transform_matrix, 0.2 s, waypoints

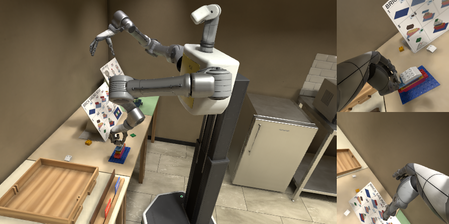R 505 -458 572, 0 0 -100, 100 0 0, 104, tips 9 -10 133, 25 112 135, 7 113 135, -11 113 131. L 438 -156 125, -1 0 -100, -92 39 1, 25, tips 15 -29 134, 26 -70 135, 6 -71 135, -11 -47 60. Base. Camera 533 930 951, -29 -83 -48, -95 28 11
right matrix: 0.000 1.000 -0.002 0.505 1.000 0.000 0.002 -0.458 0.002 -0.002 -1.000 0.572; gripper: 0.104; thumb: 0.009 -0.010 0.133; index: 0.025 0.112 0.135; middle: 0.007 0.113 0.135; ring: -0.011 0.113 0.131
left matrix: -0.390 -0.921 -0.006 0.438 -0.921 0.390 0.001 -0.156 0.001 0.006 -1.000 0.125; gripper: 0.025; thumb: 0.015 -0.029 0.134; index: 0.026 -0.070 0.135; middle: 0.006 -0.071 0.135; ring: -0.011 -0.047 0.060
base: 0.000 0.000 0.000

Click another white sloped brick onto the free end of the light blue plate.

right matrix: 0.000 1.000 -0.001 0.505 1.000 0.000 0.000 -0.457 0.000 -0.001 -1.000 0.573
left matrix: -0.390 -0.921 -0.002 0.440 -0.921 0.390 -0.005 -0.154 0.006 0.000 -1.000 0.107; gripper: 0.011; thumb: 0.014 -0.061 0.122; index: 0.023 -0.052 0.129; middle: 0.006 -0.055 0.129; ring: -0.011 -0.046 0.060
